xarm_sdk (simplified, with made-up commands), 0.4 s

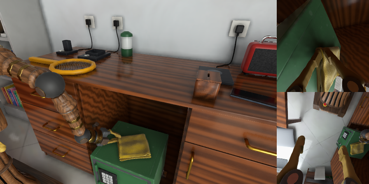R 427 -45 758, 0 0 -100, 0 100 0, 100. L 482 445 404, 48 70 -53, 29 44 85, 7. Camera 821 -99 1043, -32 82 -48, 93 37 1
right.set_servo_cartesian([427.5, -45.5, 758.0, -179.9, -0.1, -179.9])
right.set_gripper_position(850)
left.set_servo_cartesian([481.6, 444.8, 404.0, 121.9, 0.5, 146.2])
left.set_gripper_position(62)

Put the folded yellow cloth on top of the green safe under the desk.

right.set_servo_cartesian([427.4, -45.5, 757.8, -180.0, 0.0, -179.9])
left.set_servo_cartesian([478.1, 439.0, 408.7, 122.0, 0.5, 147.2])
left.set_gripper_position(167)
